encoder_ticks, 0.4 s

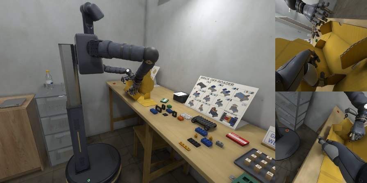R joints 86 45 -124 117 77 -33 -15, 368 -123 72, 0 -16 -99, 4 99 -16, 0, tips 65 95 80, 23 81 105, 5 84 111, -13 78 105, -32 69 91. L joints 31 40 -49 93 82 -43 -78, 538 115 66, 45 -16 -88, 5 99 -16, 22, tips 16 -21 106, 17 -72 107, 6 -44 74, -10 -40 66, -21 -39 60. Torso joints 850. Base. Camera -94 -1082 477, 44 84 -32, 89 -45 3
3029,2565,641,3383,2921,1675,1876,0,65,95,80,23,81,105,5,84,111,-13,78,105,-32,69,91,2406,2506,1488,3102,2987,1554,1159,22,16,-21,106,17,-72,107,6,-44,74,-10,-40,66,-21,-39,60,850,0,0,2048

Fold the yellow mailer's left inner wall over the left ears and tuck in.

3024,2527,689,3259,3088,1645,1712,0,65,96,80,23,81,104,5,84,111,-14,78,105,-32,69,91,2391,2496,1492,3070,3024,1561,1114,25,29,-18,108,16,-72,108,6,-43,74,-10,-40,66,-21,-39,60,850,0,0,2048
